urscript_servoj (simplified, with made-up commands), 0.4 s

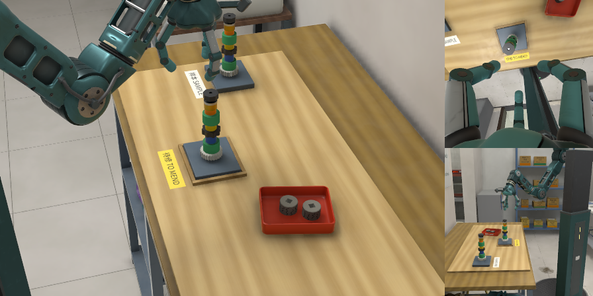R joints -86 29 104 13 -95 165, 86 478 277, 0 0 -100, 29 -96 0, 74, tips 0 -45 152, 39 23 152, -39 23 152. Torso joints 822. Base. Camera 878 -333 962, -52 59 -62, 75 67 0
servoj([-1.5063, 0.5085, 1.8136, 0.2294, -1.6572, 2.8760])
rq_move(127)
set_thumb([0.000, -0.045, 0.152])
set_index([0.039, 0.023, 0.152])
set_middle([-0.039, 0.023, 0.152])
set_torso([0.822])
set_base([0.000, 0.000, 0.0000])

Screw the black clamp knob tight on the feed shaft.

halt
